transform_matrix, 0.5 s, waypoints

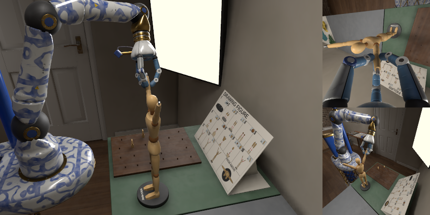R 456 52 458, 0 -53 -85, 49 74 -46, 12, tips 0 -13 145, 14 8 146, -12 7 146. Base. Camera 334 -772 828, 18 85 -49, 98 -21 -2
matrix: -0.871 0.492 0.002 0.456 0.417 0.739 -0.529 0.052 -0.262 -0.460 -0.849 0.458; gripper: 0.012; thumb: 0.000 -0.013 0.145; index: 0.014 0.008 0.146; middle: -0.012 0.007 0.146
base: 0.000 0.000 0.000

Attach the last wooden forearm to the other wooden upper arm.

matrix: -0.870 0.492 0.002 0.456 0.417 0.740 -0.528 0.051 -0.262 -0.459 -0.849 0.458; gripper: 0.017; thumb: 0.000 -0.017 0.146; index: 0.016 0.009 0.146; middle: -0.014 0.008 0.146
